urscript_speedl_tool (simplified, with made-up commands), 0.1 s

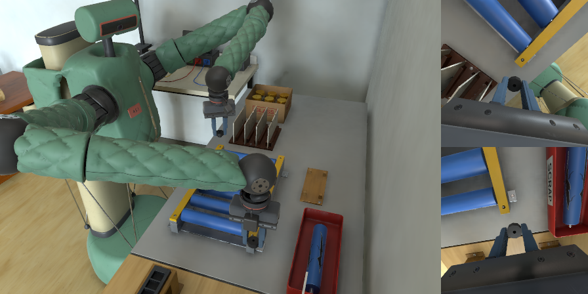R 65 666 583, 0 100 0, 95 0 -30, 29. L -20 665 1102, 0 100 0, -99 0 -16, 27. Base. Camera 760, -1 55 83, 100 3 0

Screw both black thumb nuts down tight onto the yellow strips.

right: speedl(in_tool([0.189, 0.038, -0.073, 0.00, 0.00, -1.92]), a=5)
right: rq_move(255)
left: speedl(in_tool([0.144, 0.129, -0.065, 0.00, 0.00, -2.03]), a=5)
left: rq_move(215)
set_base([0.000, 0.000, 0.00])
